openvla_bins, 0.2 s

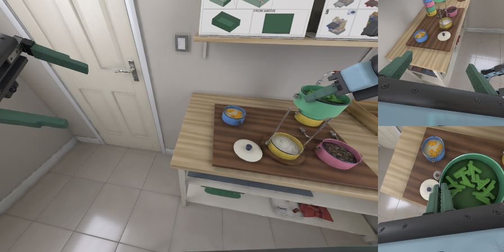R 347 -81 356, -19 22 96, 94 -23 24, 3. L -211 -60 223, 84 19 51, 4 91 -41, 110. Base. Head -1 43. Camera 466, 0 -73 -68

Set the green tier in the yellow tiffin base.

128 141 136 128 127 127 0 128 128 128 128 128 128 255 128 128 128 128 128
